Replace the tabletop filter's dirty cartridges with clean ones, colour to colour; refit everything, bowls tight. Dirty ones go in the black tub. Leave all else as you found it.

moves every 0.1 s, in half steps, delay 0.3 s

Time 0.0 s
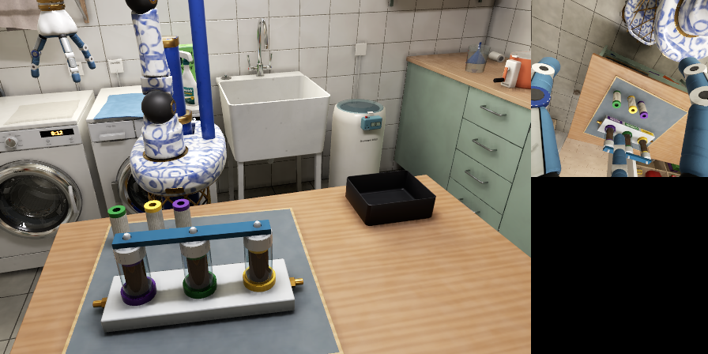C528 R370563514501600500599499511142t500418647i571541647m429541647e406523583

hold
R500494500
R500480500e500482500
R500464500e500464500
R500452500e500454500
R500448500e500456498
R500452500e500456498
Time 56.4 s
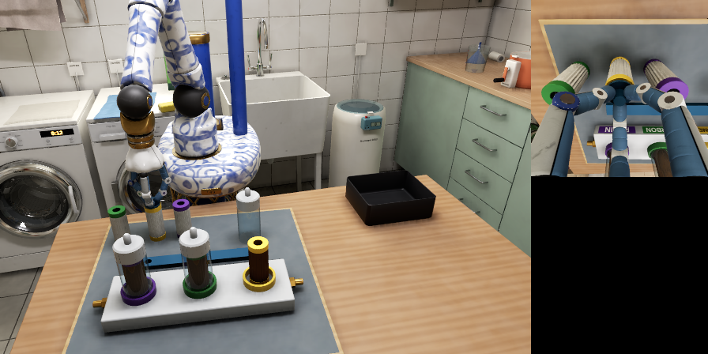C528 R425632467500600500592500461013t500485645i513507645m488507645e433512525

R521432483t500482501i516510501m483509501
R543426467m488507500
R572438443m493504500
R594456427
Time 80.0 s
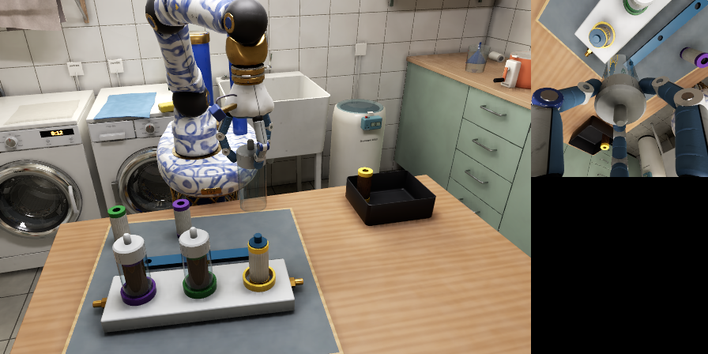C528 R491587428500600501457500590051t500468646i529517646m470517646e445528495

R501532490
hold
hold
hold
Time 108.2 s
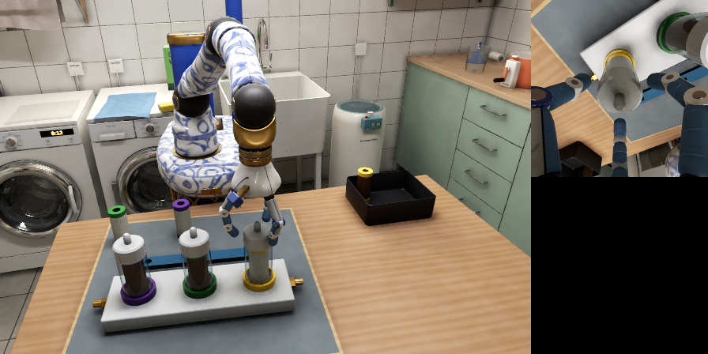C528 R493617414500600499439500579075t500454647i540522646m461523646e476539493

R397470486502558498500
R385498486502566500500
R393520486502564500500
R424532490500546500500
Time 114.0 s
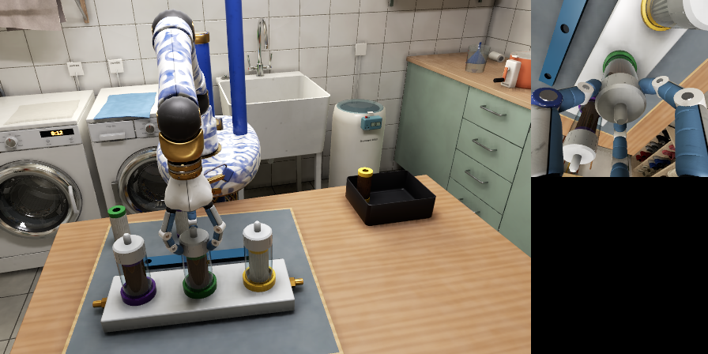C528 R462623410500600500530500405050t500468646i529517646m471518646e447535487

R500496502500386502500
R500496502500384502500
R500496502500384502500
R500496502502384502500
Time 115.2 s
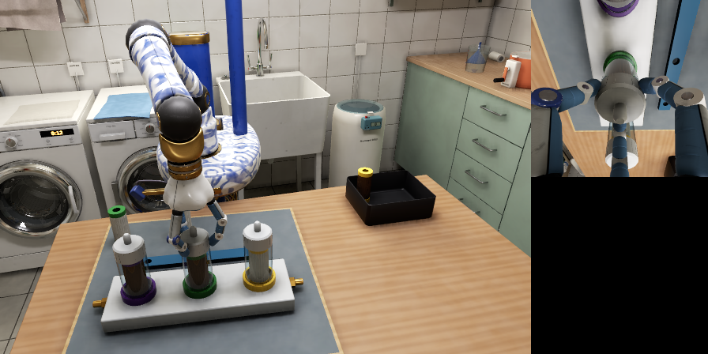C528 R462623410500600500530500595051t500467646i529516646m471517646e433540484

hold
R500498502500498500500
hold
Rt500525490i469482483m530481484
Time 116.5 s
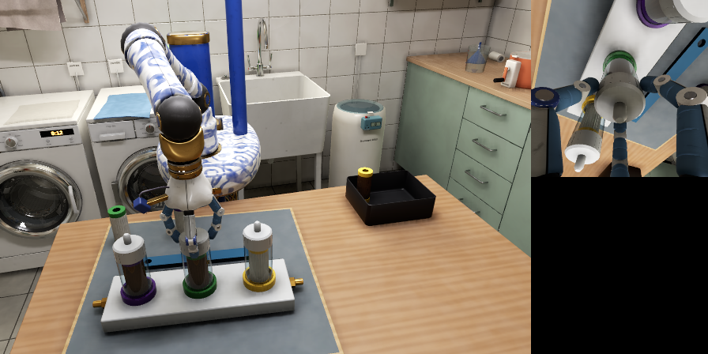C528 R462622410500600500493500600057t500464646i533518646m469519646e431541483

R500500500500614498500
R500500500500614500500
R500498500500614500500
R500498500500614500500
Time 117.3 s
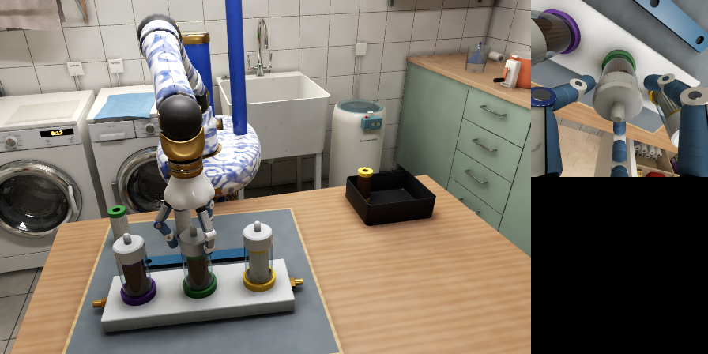C528 R462622410500600500600500505067t500459647i536520646m464521646e440537486

R498500500500614500500
R498500500498614498500
R500500500498614498500
R500498502500614500500
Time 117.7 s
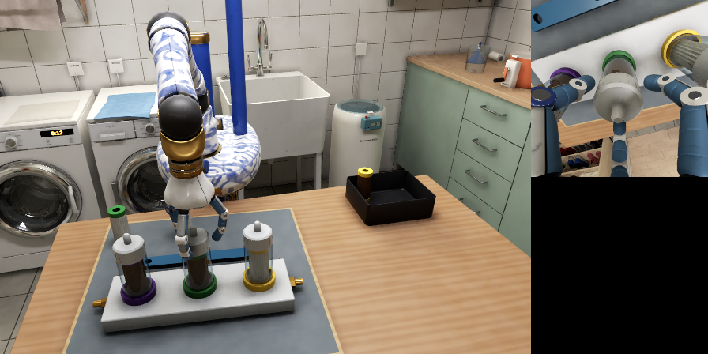C528 R462622410500600500570500429067t500459647i536520646m464521646e445536487

R500498500500616500500
R500500500500616500500
R500500500500614498500
R500498500500614498500
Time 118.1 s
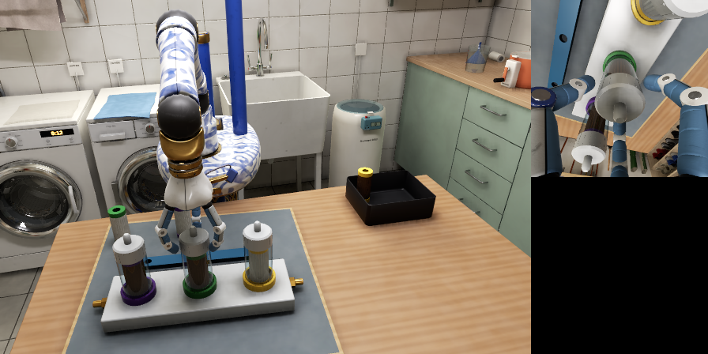C528 R462622410500600500494500400067t500459647i536520646m464521646e450535488

R500498500500614500500
R500500500500614500500
R500500502500614500500
R498500502500614500500
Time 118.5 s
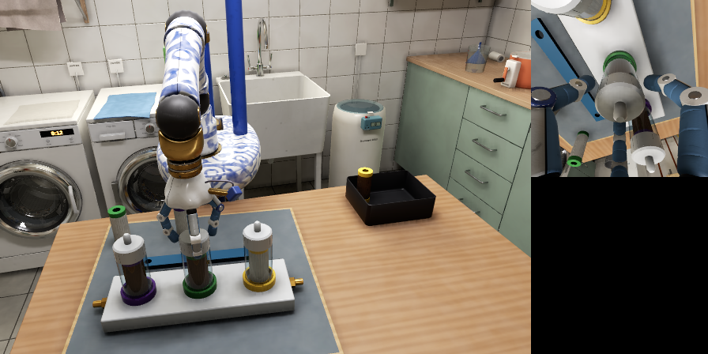C528 R462622410500600500422500438067t500459647i536520646m464521646e455536488

R500500500500614500500
R500500500500614500500
R500500500500614500500
R500500500500614500500
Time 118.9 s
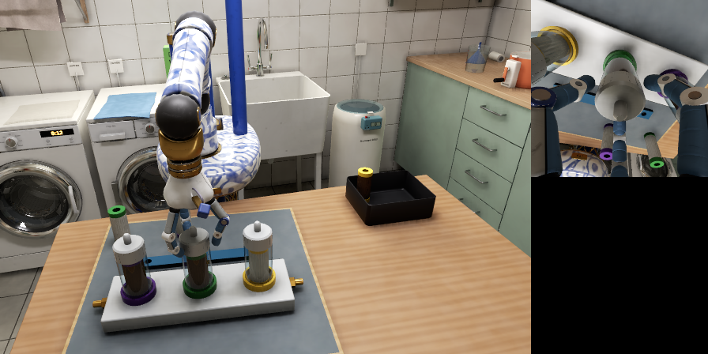C528 R462622410500600500401500516067t500459647i536520646m464521646e460536489

R500500500500612500500
R500500500500598500500
R500500502500578500500
R498500500500546500500
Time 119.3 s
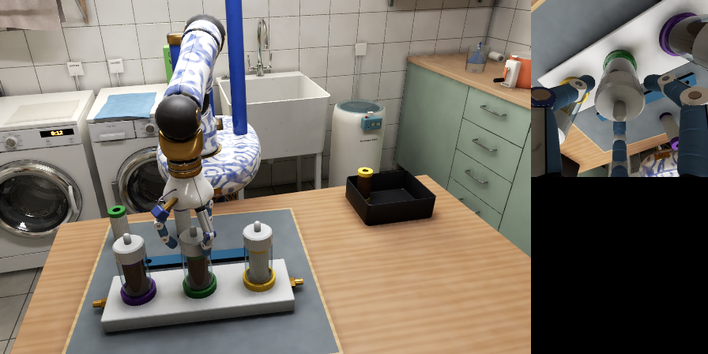C528 R461622410500600500446500584067t500459647i536520646m464521646e465538489

R500500500
hold
hold
hold
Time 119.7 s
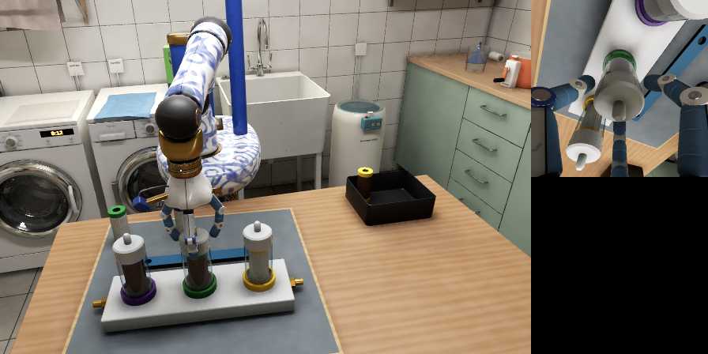C528 R461622410500600500490500600067t500459647i536520646m464521646e468539489

hold
hold
R500502500
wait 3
Rt500506500i495498500m504497500
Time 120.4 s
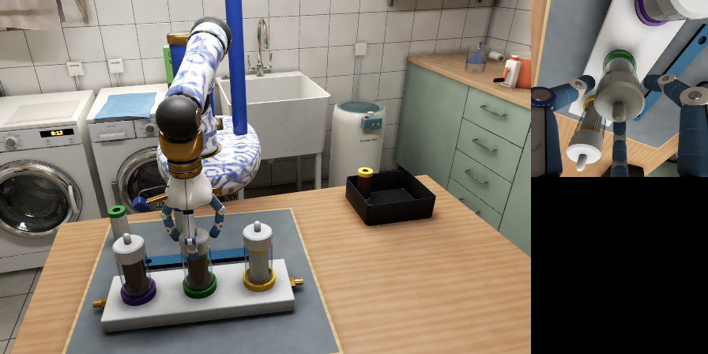C528 R461622410500600500490500599067t500459647i536520646m464521646e468539489

Rt500511500i490495500m509494500
Rt500512500i490494500m510494500
Rt500501500i499500500m503498500
Rt500506497i492495497m506497498
Rt500514494i484490493m514492494
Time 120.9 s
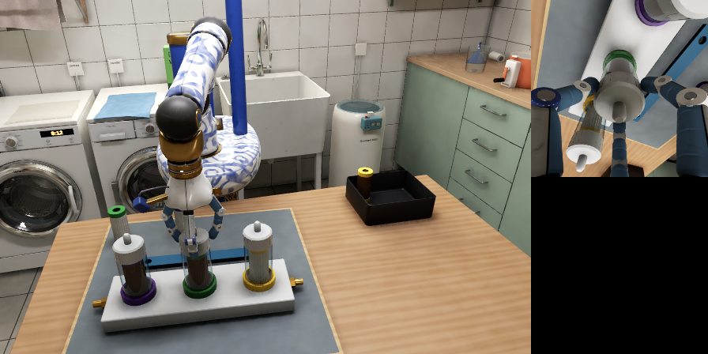C528 R461622410500600500490500599055t500465647i531518647m469517646e468539489

Rt500519493i478487490m520489491
Ri479488491m519489492
R500498500500484500500
R498496500500454500500
R498496500500424500500i480487492m519490493
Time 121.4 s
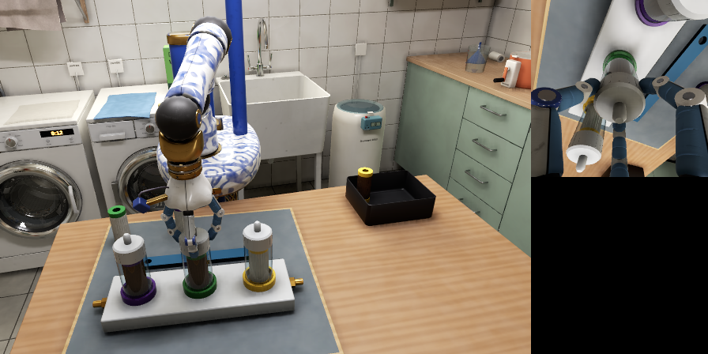C528 R461622410500600500490500599052t500466646i530517646m471516646e468539489

R500496500500402500500
R500496500500390500500
R500496500498384500500
R500496500498384500500
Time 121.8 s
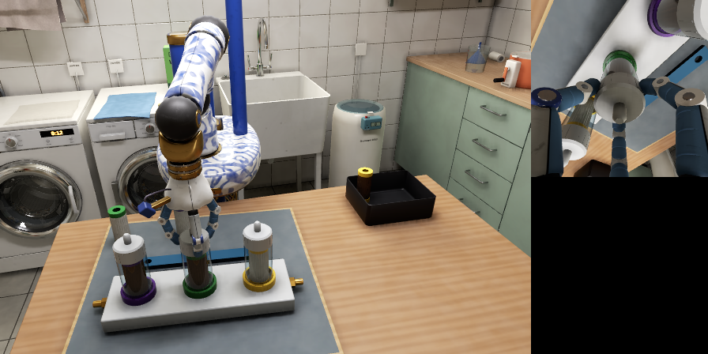C528 R461622410500600500461500592052t500466646i529518646m471516646e466539489

R500496500500384500500
R500496500500384500500
R500496500500386500500
R500496500500386500500
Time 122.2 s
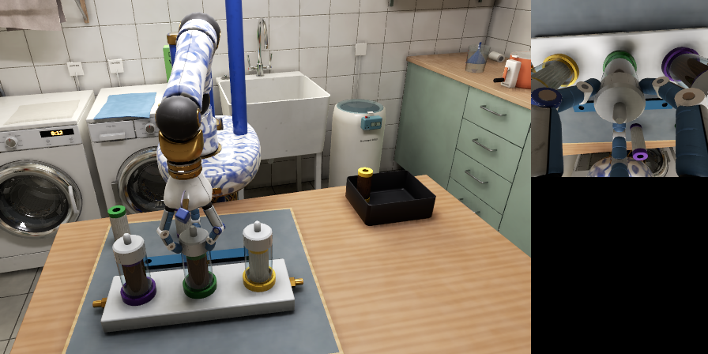C528 R462622410500600500406500534052t500467646i529518646m471516646e461537489

R500498500500384500500
R500498500500384500500e468496498
R500496500500384500500
R500496500500384500500
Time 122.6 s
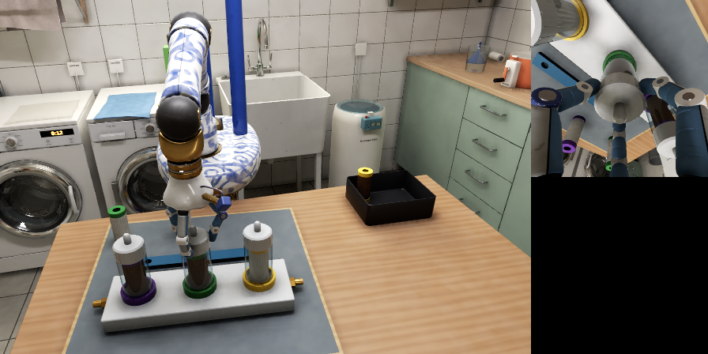C528 R462622410500600500412500452052t500467646i529518646m471516646e456536488

R500498500500384500500
R500498500500386500500
R502498500500386500500t500516495i481486492m520490492
R502498500500384500500
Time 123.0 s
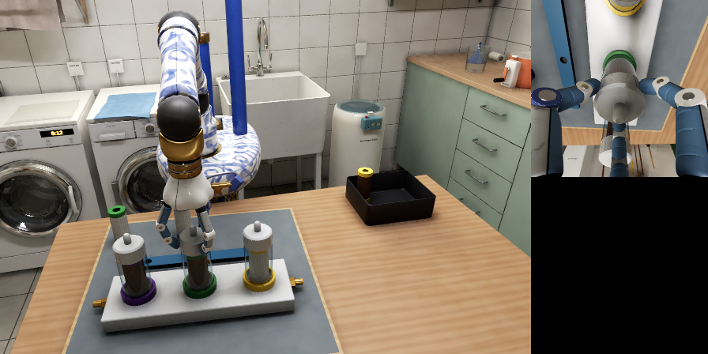C528 R462622410500600500478500402052t500467646i529518646m471516646e451535487

R502498500500384500500
R500498500500384502500
R500498502500384502500
R502498502502384500500
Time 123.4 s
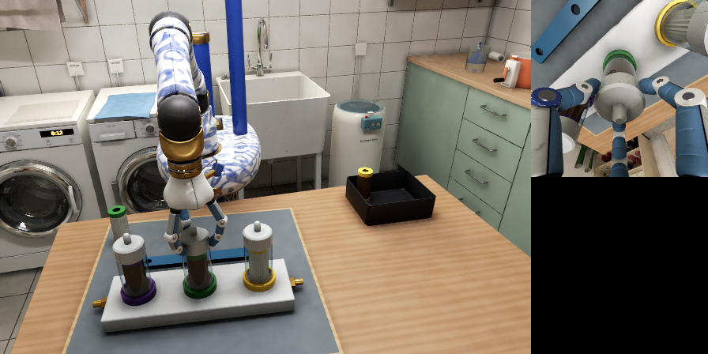C528 R462622410500600500558500419052t500466646i529517646m471516646e446536487

R502498500502386500500
R500498500500386502500
R500498502500384502500
R500498502500384500500
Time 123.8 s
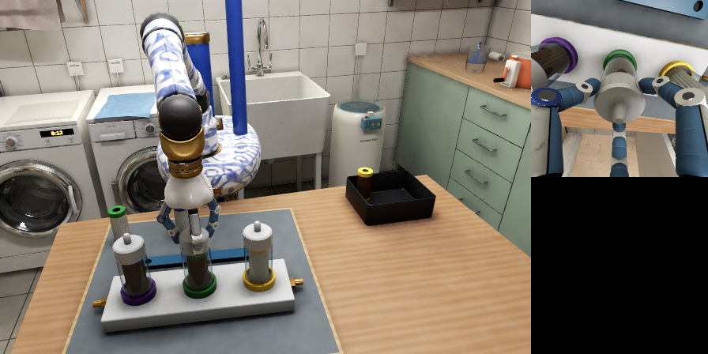C528 R462622410500600500599500490052t500466646i529517646m471516646e441536486

R500498500502384500500
R500498500500384502500
R500498500500384502500
R500498502500394500500
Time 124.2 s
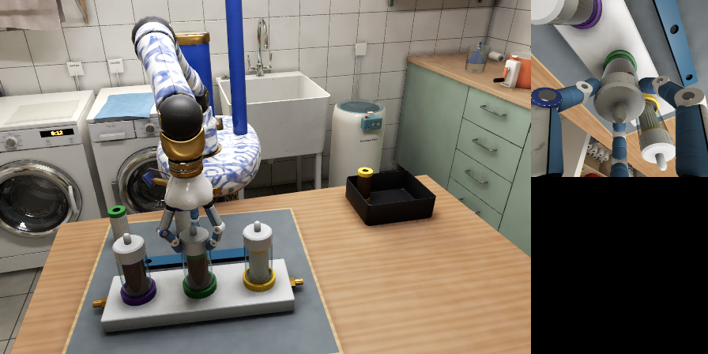C528 R462622410500600500574500567052t500466646i530517646m471516646e436538485

R500498500502410500500
R500498500500438500500
R500500500500470500500
hold
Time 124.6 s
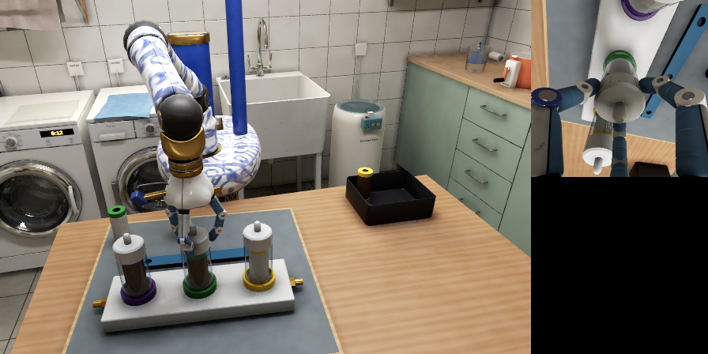C528 R463622410500600500501500600052t500466646i530517646m471517646e432540484

hold
R500500500500504500500t500512496i484490494m514492495
R498500500500506500500t500504499i494496499m505497499
R498500500500508500500t500499500i500501500m499500500
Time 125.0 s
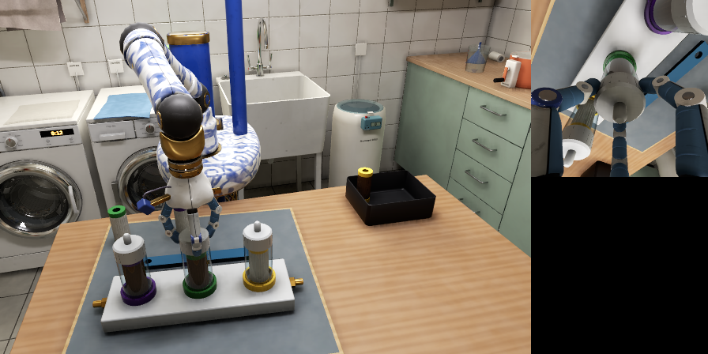C528 R463622410500600500473500596052t500467646i530517646m471517646e430541483

R498500500500512500500t500499500i501501500m499500500
R500500500500536500500t500499500i501501500m499501500
R500500500500562500500t500498500i502501500m499501500
R500498500500588500500t500495500i504503500m496502500
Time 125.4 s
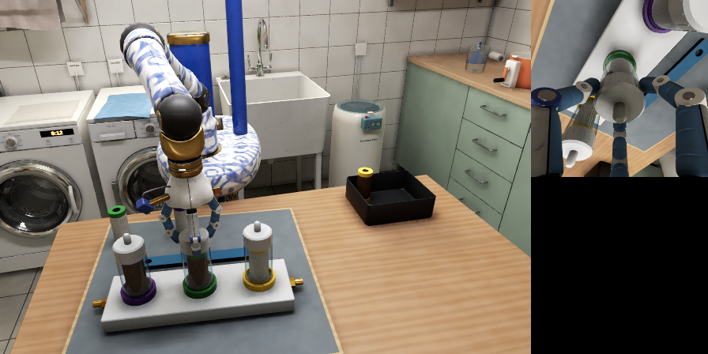C528 R462622410500600500476500597054t500465646i531517647m470517646e430541483

R500498500498604500500t500494500m495502500
R500498500498612500500t500496500
R500498500500614500500
R500498500500614498500
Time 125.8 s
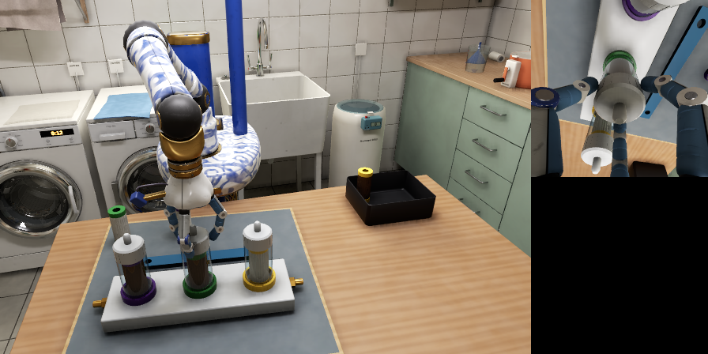C528 R462622410500600500517500598060t500462646i533519647m468519646e433540484

R500498500500614498500
R498500502500614500500
R500498500500614500500
R500498500500614500500
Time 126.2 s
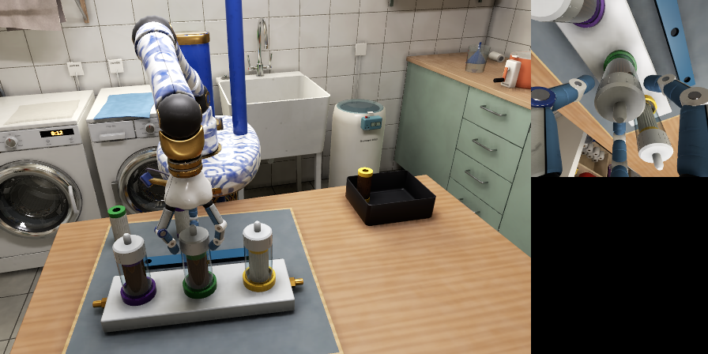C528 R462622410500600500584500554067t500458646i536521646m464520646e438537485

R500500500500614500500
R500500500500614500500e516498503
R500500500498616500500
R498500502498616500500
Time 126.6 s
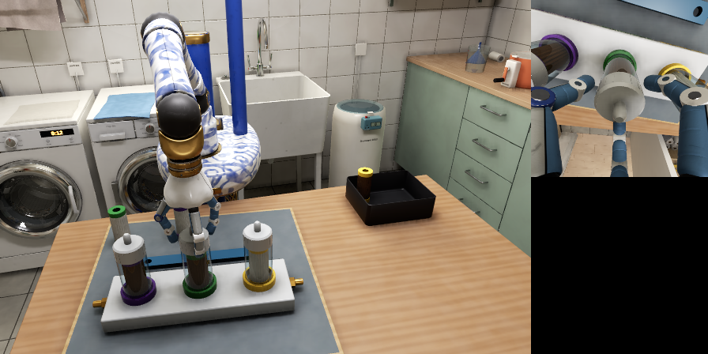C528 R462621410500600500596500474067t500458646i536521646m464520646e443536486

R500500502500614498500
R500498500500614498500
R500498500500614500500
R500498500500614500500
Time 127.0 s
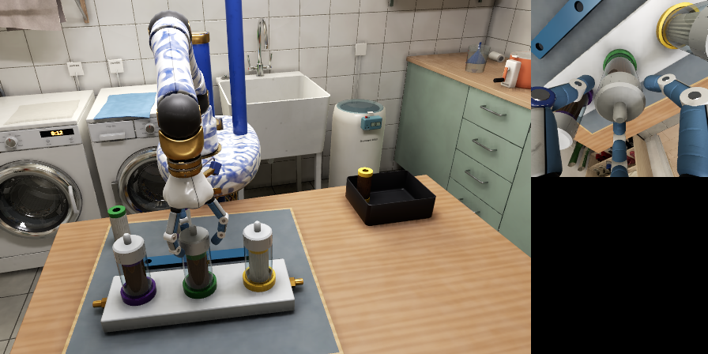C528 R462622410500600500544500410067t500458646i536521646m464520646e447535487

R500500500500614500500
R500500500498614500500
R500500500498614500500
R500500502500614500500
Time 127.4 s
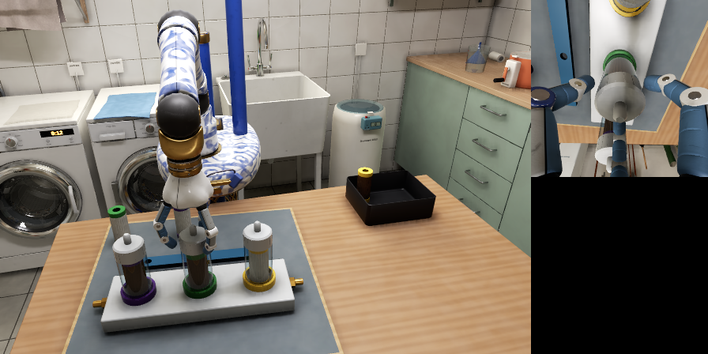C528 R462621410500600500463500407067t500458646i536521646m464520646e451535488

R500500500500614498500
R500500500500614500500
R500500502500614500500
R500500500500614500500
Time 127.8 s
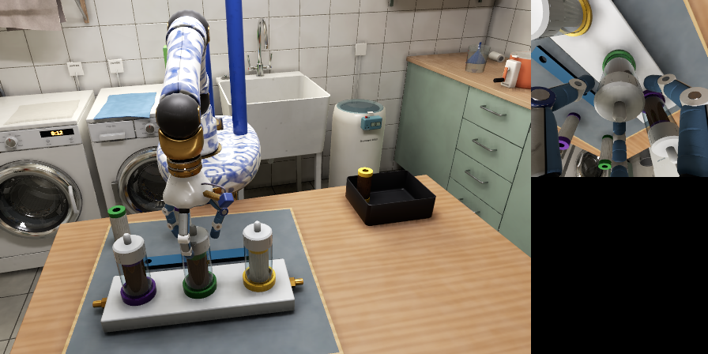C528 R461621410500600500406500465067t500458646i536521646m464520646e456536488

R500500500500614500500
R500500500500614500500
R500500502500612500500
R500500500500598500500
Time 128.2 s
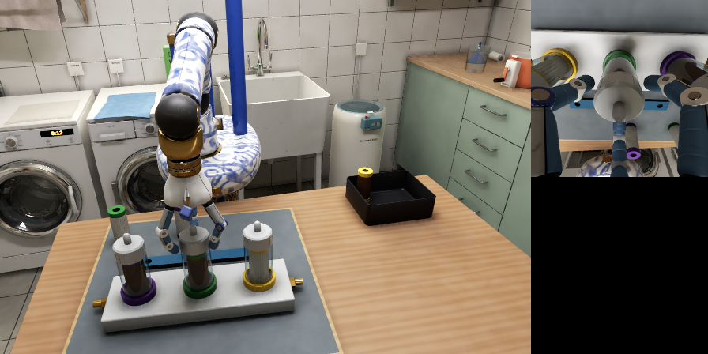C528 R461621410500600500411500546067t500458646i536521646m464520646e461537489

R500500500500578500500
R500498500500546500500
hold
hold
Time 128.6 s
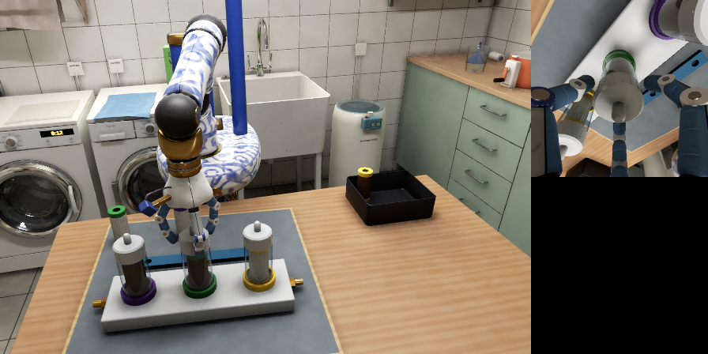C528 R461621410500600500470500595067t500458646i536521646m464520646e466538489

hold
R500500500t500505500i495497500m504498500
Rt500511500i490494500m509495500
Rt500512500i490494500m510495500
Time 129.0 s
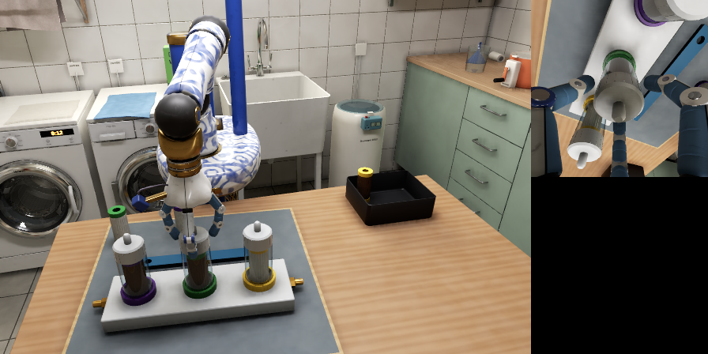C528 R461621410500600500490500600067t500458646i536521646m464520646e467539489

Rt500501500i498499500m502499500
Rt500507497i491494496m508495497
Rt500514495i482489493m516490494
Rt500517494i479487491m520488492
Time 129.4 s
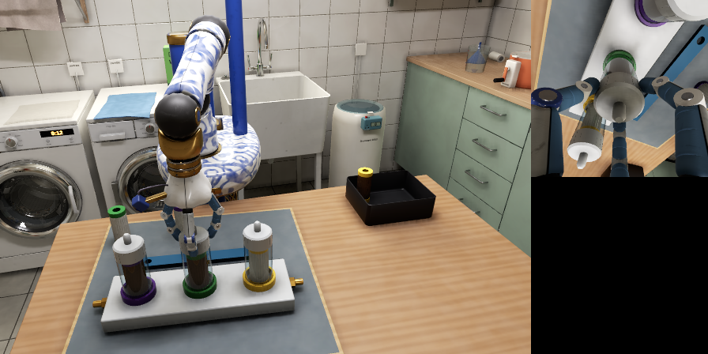C528 R461621410500600500490500599054t500465647i530518647m470518647e467539489

Rm519489492
R500498500500484500500
R500498500500454500500
R500498500500424500500
R500498500500402500500
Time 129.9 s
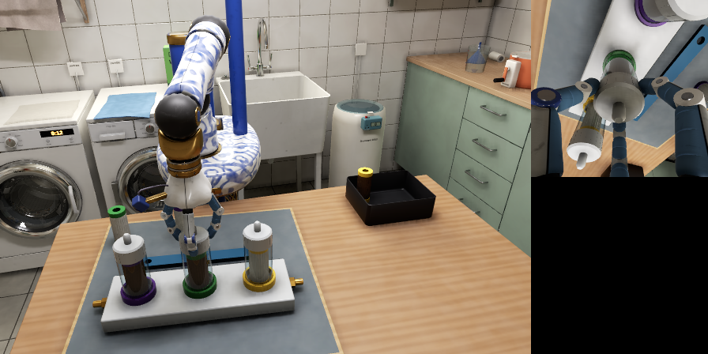C528 R461621410500600500489500599052t500466646i529517646m471516646e467539489

R500498500500390500500
R500498500500386500500
R500498500500384500500
R500498500500384500500
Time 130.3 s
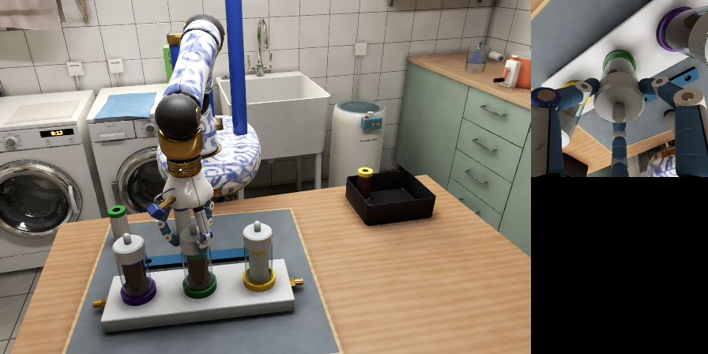C528 R461621410500600500436500576052t500466646i529517646m471516646e464538489

R500498500500384500500
R500498500500384500500
R502498500500384500500
R502498500500384500500
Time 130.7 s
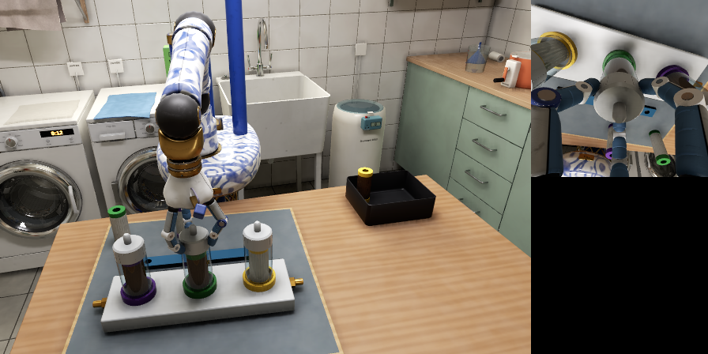C528 R461621410500600500400500503052t500466646i529517646m471516646e459536489

R500498500500384500500i481486491
R500496500500386500500
R500496500500386500500
R500496502500384502500
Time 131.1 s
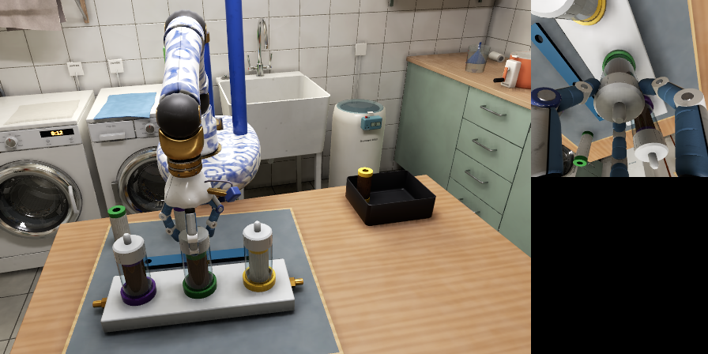C528 R462621410500600500432500427052t500466646i529517646m471517646e455535488

R500496502500384502500
R500496500502384500500
R500496500502384500500
R500496500500386500500
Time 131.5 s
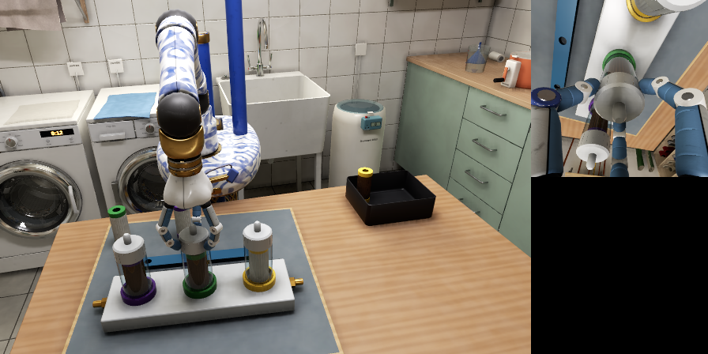C528 R462621410499600499510500400052t500466646i529517646m471517646e450535488

R500496502500386500500
R500496502500384502500
R500496500500384502500
R498494500500384500500
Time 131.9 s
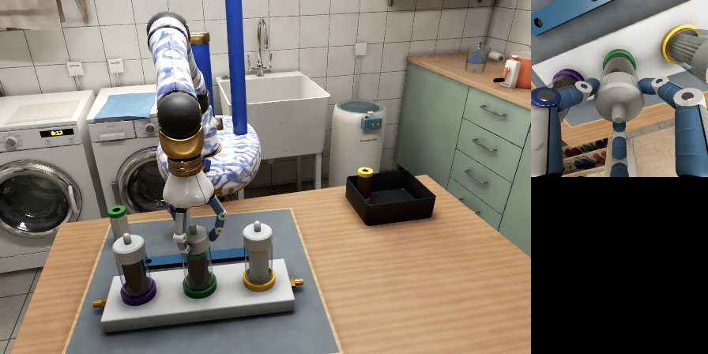C528 R462621410500600500580500441052t500466646i529517646m471516646e445536487

R498494500502384500500
R498494500500384502500
R500494500500386502500
R498494500500386500500e470510494
